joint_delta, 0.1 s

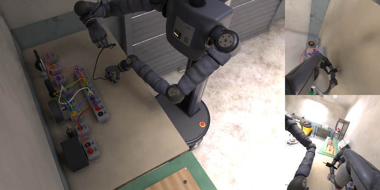R joints 58 48 -29 103 116 -82 -15, 457 -149 348, -23 43 -87, 34 88 34, 1, tips 18 35 106, 18 56 108, 7 45 62, -10 43 56, -22 43 50. L joints 53 -4 -90 86 15 -59 10, 458 -216 18, 52 10 -85, -18 98 0, 1, tips 18 -34 106, 19 -56 108, 7 -44 65, -10 -41 57, -21 -41 52. Torso joints 759. Base. Camera 917 617 1214, -37 -43 -82, -76 65 0

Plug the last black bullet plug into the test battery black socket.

R499485487487475508486499t501508497i501492496m500500500r500500500l500500500 L514515510529513483493499t501494496i502509494m500500498r500500499l500500500 B500500500
